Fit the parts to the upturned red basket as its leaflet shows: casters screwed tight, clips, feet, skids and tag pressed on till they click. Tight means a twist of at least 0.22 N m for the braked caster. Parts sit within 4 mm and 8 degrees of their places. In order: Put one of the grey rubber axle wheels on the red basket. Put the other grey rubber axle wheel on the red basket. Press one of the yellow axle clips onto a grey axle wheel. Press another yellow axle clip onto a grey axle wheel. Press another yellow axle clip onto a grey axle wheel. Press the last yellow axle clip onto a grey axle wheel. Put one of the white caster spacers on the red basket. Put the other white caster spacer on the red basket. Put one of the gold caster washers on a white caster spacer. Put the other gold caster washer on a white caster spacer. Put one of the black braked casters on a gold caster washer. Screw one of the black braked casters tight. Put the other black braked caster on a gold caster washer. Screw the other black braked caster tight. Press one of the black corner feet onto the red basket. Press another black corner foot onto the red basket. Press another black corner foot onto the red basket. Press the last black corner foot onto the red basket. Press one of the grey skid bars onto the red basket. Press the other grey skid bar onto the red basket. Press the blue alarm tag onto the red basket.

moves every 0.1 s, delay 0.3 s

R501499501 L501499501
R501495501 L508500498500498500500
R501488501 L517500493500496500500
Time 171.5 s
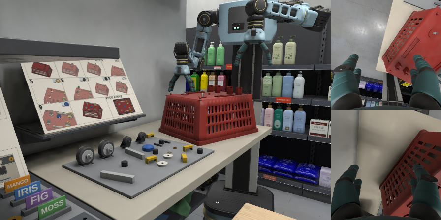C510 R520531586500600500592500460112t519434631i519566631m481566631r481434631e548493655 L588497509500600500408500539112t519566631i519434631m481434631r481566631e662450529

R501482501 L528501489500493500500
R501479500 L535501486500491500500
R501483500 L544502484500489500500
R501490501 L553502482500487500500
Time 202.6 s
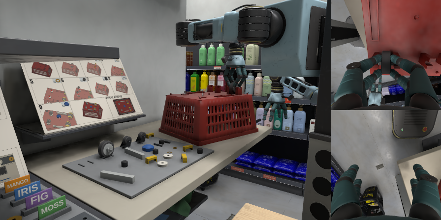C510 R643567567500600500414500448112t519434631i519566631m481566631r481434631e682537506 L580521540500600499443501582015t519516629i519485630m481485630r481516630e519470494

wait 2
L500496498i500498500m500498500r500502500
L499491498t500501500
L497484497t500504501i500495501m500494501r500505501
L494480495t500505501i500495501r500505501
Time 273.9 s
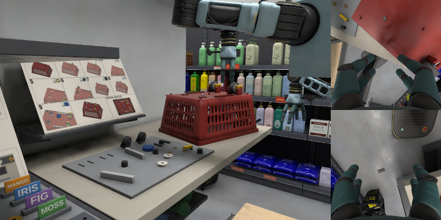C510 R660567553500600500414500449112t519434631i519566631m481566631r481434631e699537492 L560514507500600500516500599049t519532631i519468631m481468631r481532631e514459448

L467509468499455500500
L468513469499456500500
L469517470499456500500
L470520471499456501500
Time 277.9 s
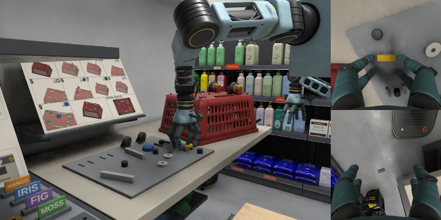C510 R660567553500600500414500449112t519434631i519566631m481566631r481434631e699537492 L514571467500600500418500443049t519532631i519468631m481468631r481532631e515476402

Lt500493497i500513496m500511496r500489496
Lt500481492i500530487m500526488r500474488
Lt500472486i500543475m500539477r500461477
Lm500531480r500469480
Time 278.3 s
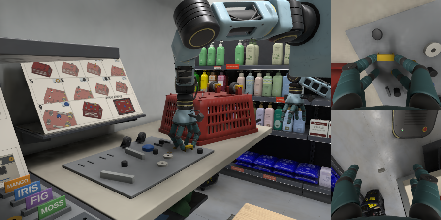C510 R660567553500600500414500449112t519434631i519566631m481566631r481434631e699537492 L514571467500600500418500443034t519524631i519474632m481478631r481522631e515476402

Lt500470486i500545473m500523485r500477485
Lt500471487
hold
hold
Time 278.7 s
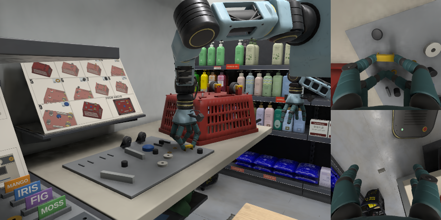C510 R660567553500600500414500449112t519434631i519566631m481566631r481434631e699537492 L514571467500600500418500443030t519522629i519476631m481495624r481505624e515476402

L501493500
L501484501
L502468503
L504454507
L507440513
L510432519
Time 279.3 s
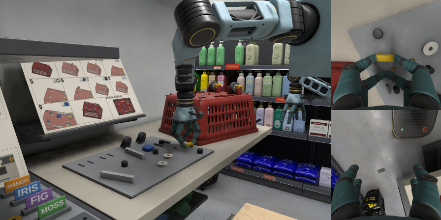C510 R660567553500600500414500449112t519434631i519566631m481566631r481434631e699537492 L514568467500600500418500443030t519522629i519476631m481495625r481505625e515476401

L513428524500500499500
L517429530
L523434536
L530440543e485488545
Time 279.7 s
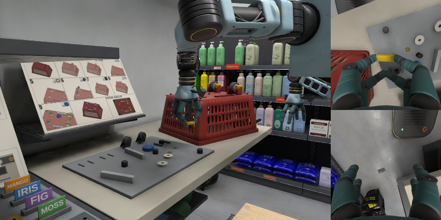C510 R660567553500600500414500449112t519434631i519566631m481566631r481434631e699537492 L516547472500600501418500443030t519522629i519476631m481495625r481505625e517473397

Re500497499 L536450550500501499500e485484557
L540459556e488482566
L542468560
L543474562
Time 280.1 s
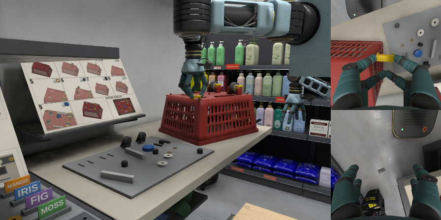C510 R660567553500600500414500449112t519434631i519566631m481566631r481434631e699536492 L524525485500600501418501443030t519522629i519476631m481495625r481505625e513471407

L544481562501500499500
L545488561
L547492560
L549495560
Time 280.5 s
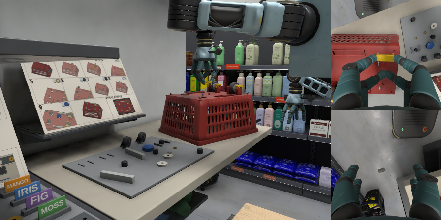C510 R660567553500600500414500449112t519434631i519566631m481566631r481434631e699537492 L538514506501600500418501443030t519522629i519476631m481495625r481505625e510465431

L550497560
L550498559
L545499553
L538501544
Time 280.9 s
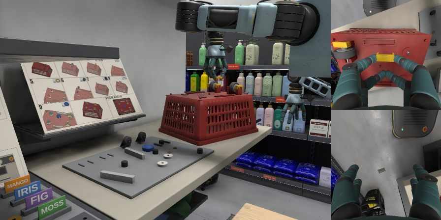C510 R660567553500600500414500449112t519434631i519566631m481566631r481434631e699537492 L555511527501600500418501443030t519522629i519476631m481495625r481505625e517462456

L527504532
L517506520
L509505510
Lt500472488i500545472
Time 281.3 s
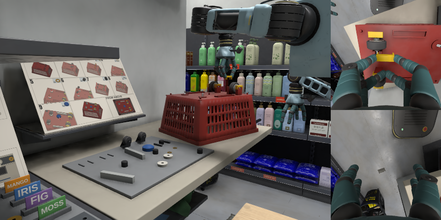C510 R660567553500600500414500449112t519434631i519566631m481566631r481434631e699537492 L570511545502600500418501443030t519522629i519476631m481495625r481505625e532461476

hold
hold
L500499499501500499500
hold
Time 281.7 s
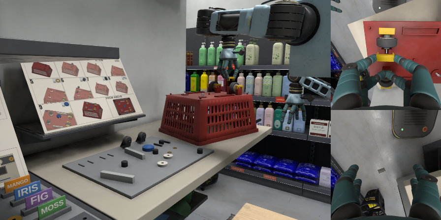C510 R660567553500600500414500449112t519434631i519566631m481566631r481434631e699537492 L573512549502600501418502443030t519522630i519476631m481495625r481505625e537462481

L500503499
L500509498
L499514498
L499516498
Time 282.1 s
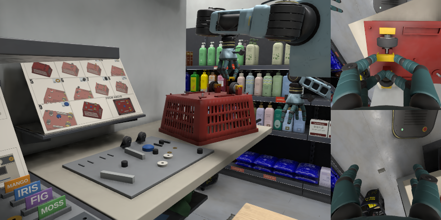C510 R660567553500600500414500449112t519434631i519566631m481566631r481434631e699537492 L573512550502600502418503443030t519522630i519476631m481495625r481505625e537462481

L499515498
L499513498
L500511499
L500510499e501501501
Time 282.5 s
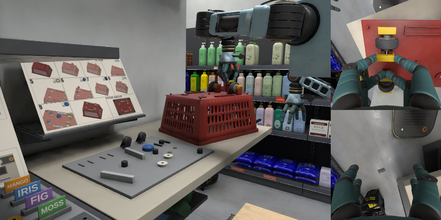C510 R660567553500600500414500449112t519434631i519566631m481566631r481434631e699537492 L573517549502600502418503443030t519522630i519476631m481495625r481505625e536464480

L500511499
L499514499
L499514499
Lt500471487i500545474
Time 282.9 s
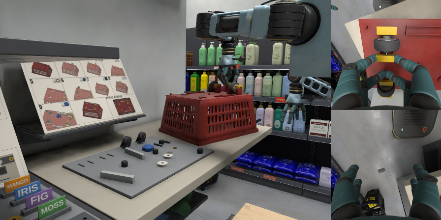C510 R660567553500600500414500449112t519434631i519566631m481566631r481434631e699537492 L573520549502600502418503443030t519521629i519475631m481495625r481505625e536465481

L499507499
L499502499
L500499499
L500500499502500500500
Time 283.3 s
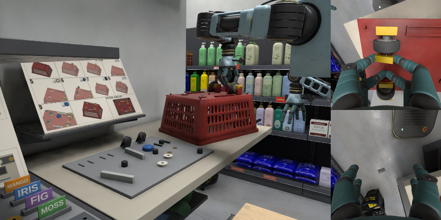C510 R660567553500600500414500449112t519434631i519566631m481566631r481434631e699537492 L573522549502600501418503443030t519520628i519474631m481495625r481505625e536465481

hold
hold
hold
L499497499
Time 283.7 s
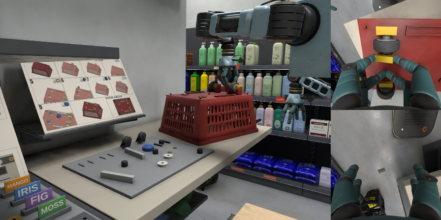C510 R660567553500600500414500449112t519434631i519566631m481566631r481434631e699537492 L573521549502600501418503443030t519520629i519474631m481495625r481505625e536465481

L499493499
L499488499
L500485499501499498500
L499486498504499495500
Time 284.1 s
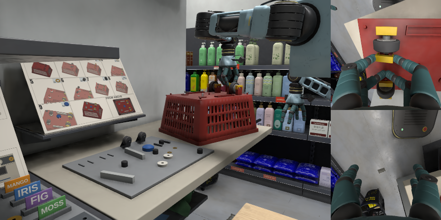C510 R660567553500600500414500449112t519434631i519566631m481566631r481434631e699537492 L573521549503600502418503443030t519520629i519474631m481495625r481505625e536465480

L499488497506498491500
L498491497507498491500
L498493498506498492500
hold
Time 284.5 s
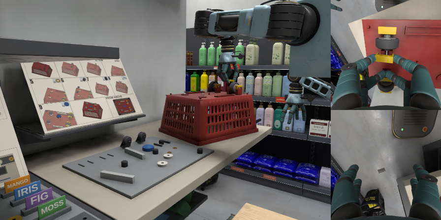C510 R660567553500600500414500449112t519434631i519566631m481566631r481434631e699537492 L573516549506600505418508443030t519520629i519474631m481495625r481505625e535463479

hold
hold
hold
L500499498
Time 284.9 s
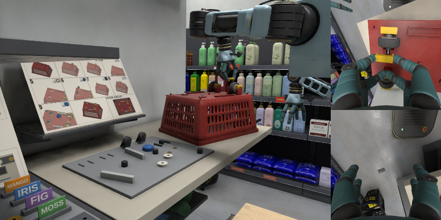C510 R660567553500600500414500449112t519434631i519566631m481566631r481434631e699537492 L573514549514598511421518442030t519520629i519474631m481495625r481505625e530464475

L500500498
L499506498
L499512498499500501500
L499515498
L499515498499501502500
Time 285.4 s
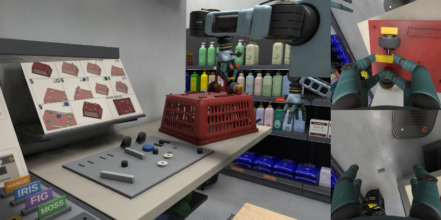C510 R660567553500600500414500449112t519434631i519566631m481566631r481434631e699537492 L573514549514598511421518442030t519520629i519474631m481495625r481505625e530464475

L499513498
L500511498
L500510499500500500500
L500510499
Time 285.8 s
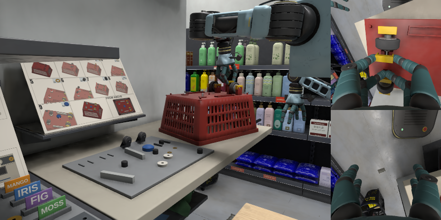C510 R660567553500600500414500449112t519434631i519566631m481566631r481434631e699537492 L572519549513599510420516442030t519520629i519474631m481495625r481505625e530466475

L500509499
L500509499
L500508499
hold
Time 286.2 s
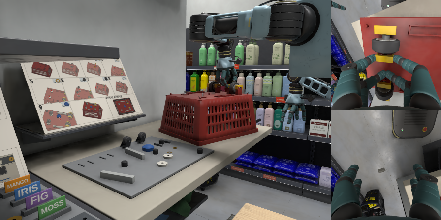C510 R660567553500600500414500449112t519434631i519566631m481566631r481434631e699537492 L572523549513599510420516442030t519520629i519474631m481495625r481505625e530468475

L500502499
L500498499
L500497499
hold
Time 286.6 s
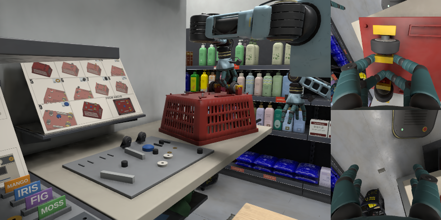C510 R660567553500600500414500449112t519434631i519566631m481566631r481434631e699537492 L572523549513599510420516442030t519520629i519474631m481495625r481505625e530468475

hold
Lt500478491i500537483m500518489r500482489
Lt500492498i500514497m500506497r500494497
Lt500501500i500499500m500499500r500501500
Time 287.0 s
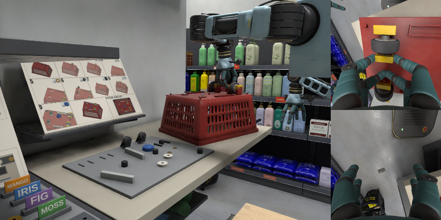C510 R660567553500600500414500449112t519434631i519566631m481566631r481434631e699537492 L572523549513599509420516442030t519520629i519474631m481495625r481505625e530468475

Lt500503500i500497500m500497500r500503500
Lt500505500i500495500m500495500r500505500
Lt500510501i500492500m500483504r500517504
Li500494499m500481505r500519505
Lt500505501i500500499m500482504r500518504
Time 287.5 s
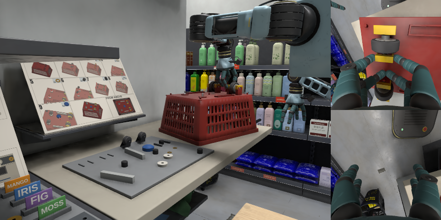C510 R660567553500600500414500449112t519434631i519566631m481566631r481434631e699537492 L572523549513599510420516442036t519523629i519471632m481493625r481508625e530468475

Lm500488503r500512503
hold
L501499499i500502500m500496501r500504501
L501494499
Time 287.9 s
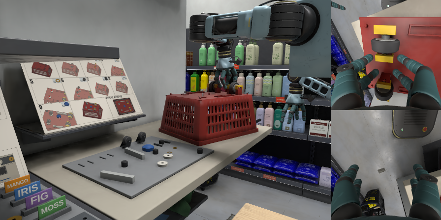C510 R660567553500600500414500449112t519434631i519566631m481566631r481434631e699537492 L572522549513599510420516442049t519531631i519466631m481475630r481525630e530468475

L499489498t500497500i500504500m500501500r500498500
L493485493t500494499i500509499m500510498r500490498
L485485486t500497500i500503500m500502500r500498500
L477488479t500492499i500513497m500514497r500487497
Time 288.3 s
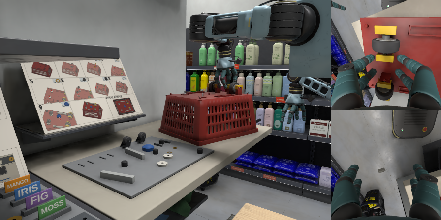C510 R660567553500600500414500449112t519434631i519566631m481566631r481434631e699537492 L572522549513599509420516442047t519531631i519469631m481470631r481530631e530467475

L471492473499499500500t500501501i500498501m500497501r500503501
L463494466499499501500
L457495460499498501500
L451496453498498502500
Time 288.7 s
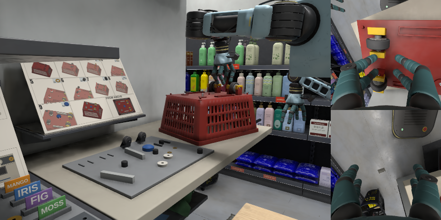C510 R660567553500600500414500449112t519434631i519566631m481566631r481434631e699537492 L567517544513599510420516442032t519525630i519477630m481478630r481522630e526466471

L448498448
L448501445497498502500
L450503443
L453507440497498502500
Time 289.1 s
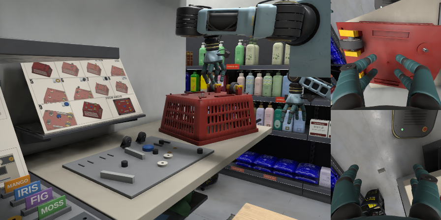C510 R660567553500600500414500449112t519434631i519566631m481566631r481434631e699537492 L551515531511599510421514440039t519528631i519472631m481473631r481527631e517465457

L457510437497498502500
L462514435497498502500
L466518434497498502500
L469523434497498503500
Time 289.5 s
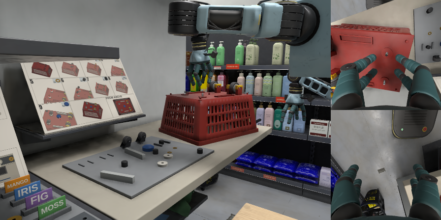C510 R660567553500600500414500449112t519434631i519566631m481566631r481434631e699537492 L533517511509599508422512438040t519528631i519472631m481472631r481528631e510467435

L470526435497498503500
L470531437497497503500
L470534439497497502500
L471537441497498502500
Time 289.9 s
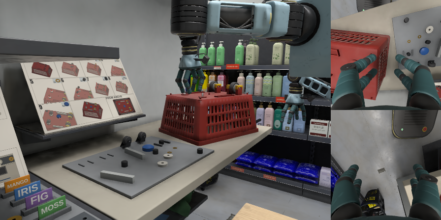C510 R660567553500600500414500449112t519434631i519566631m481566631r481434631e699537492 L521524488506600506423508436040t519528631i519472631m481472631r481528631e512470411

Re500499500 L471538441497498502500e525502460
L471538441497498502500
L471538442498498502500
L472539443498498502500
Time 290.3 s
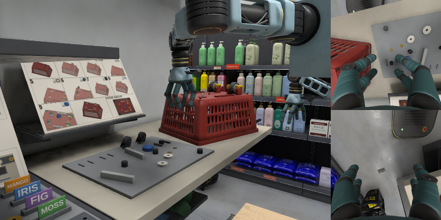C510 R660567553500600500414500449112t519434631i519566631m481566631r481434631e699537492 L510536467504600504425505434040t519528631i519472631m481472631r481528631e519471392

L472539444498498503500
L475536449
L479531457499499502500
L486524470
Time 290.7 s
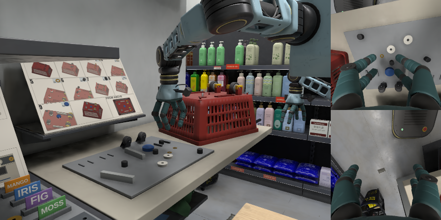C510 R660567553500600500414500449112t519434631i519566631m481566631r481434631e699537492 L499550447502600502427503432040t519528631i519472631m481472631r481528631e528471381

L492517482e501502498
L497510491e500502499
Le500502499
hold
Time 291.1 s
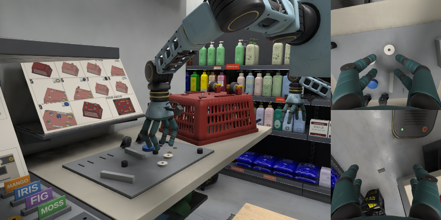C510 R660567553500600500414500449112t519434631i519566631m481566631r481434631e699537492 L492561433501600501427501431040t519528631i519472631m481472631r481528631e531470378

L501499500
hold
L501500500
L501505501
L500512501
L500518501
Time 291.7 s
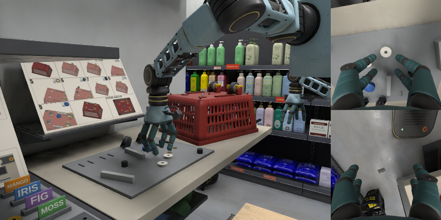C510 R660567553500600500414500449112t519434631i519566631m481566631r481434631e699537492 L491562432500600500427500431040t519528631i519472631m481472631r481528631e531471377

L500521501499500501500
L500520501
L501516500
L501509499
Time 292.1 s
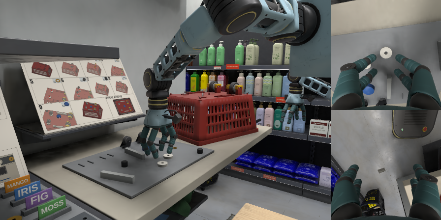C510 R660567553500600500414500449112t519434631i519566631m481566631r481434631e699537492 L491566432500600500427501431040t519528631i519472631m481472631r481528631e529471379

hold
hold
Lt500495500i500506500m500505500r500495500
hold
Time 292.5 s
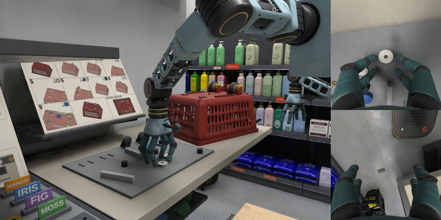C510 R660567553500600500414500449112t519434631i519566631m481566631r481434631e699537492 L490572432500600500427499431040t519528631i519472631m481472631r481528631e526472382

Lt500495500m500505500r500495500
Lt500495500i500506500m500505500r500495500
Lt500495500i500506500m500505500r500495500
L501500500t499500500i500501500m500505500r500495500
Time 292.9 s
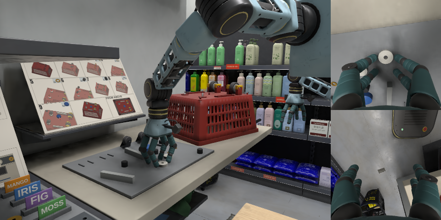C510 R660567553500600500414500449112t519434631i519566631m481566631r481434631e699537492 L491573432500600500427499431032t519524631i519475631m481476631r481524631e526472382

Lt500501500i500501499m500505500r500495500
Lm500505500r500495500
Lm500505500r500495500
Lm500505500r500495500
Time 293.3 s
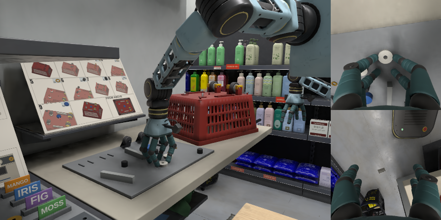C510 R660567553500600500414500449112t519434631i519566631m481566631r481434631e699537492 L491572432500600500427499431030t518522631i519476632m481481631r481519631e526472382

Lm500506500r500495500
Lr500495500
Lm500506500r500495500
Lm500506500r500495500
